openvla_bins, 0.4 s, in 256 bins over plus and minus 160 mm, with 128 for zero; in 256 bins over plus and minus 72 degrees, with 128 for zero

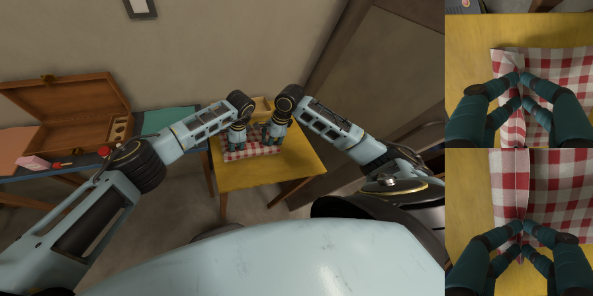R 198 -26 627, -1 55 84, -16 -83 54, 0, tips 18 -2 131, 19 12 132, -19 10 132, -19 -4 132. L 50 -5 615, 0 54 84, -16 -83 53, 0, tips 18 8 131, 19 -6 131, -19 -3 131, -19 11 130. Base. Camera 568, 0 -54 -84

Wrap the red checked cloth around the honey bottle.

128 128 128 128 128 128 1 128 127 129 128 129 129 128 129 129 128 127 129 128 127 128 128 128 128 1 128 129 128 128 127 129 128 127 129 128 129 129 128 128 128
